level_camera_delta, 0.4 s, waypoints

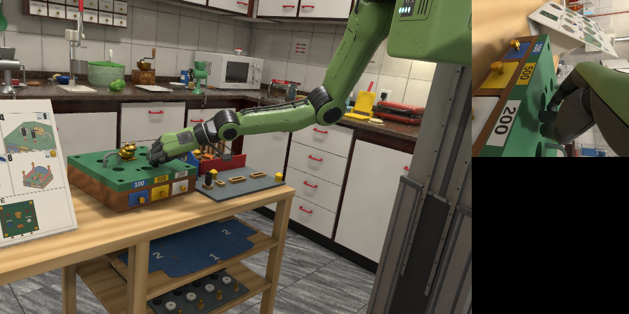R -182 328 994, -60 66 45, -69 -13 -72, 10, tips 13 30 124, 15 65 125, 7 44 67, -10 40 63. Base. Camera 1225, 3 28 96, 99 -12 0

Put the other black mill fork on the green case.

R504452504500501500504t502496501i500502501m500500506r500500503 B500500500
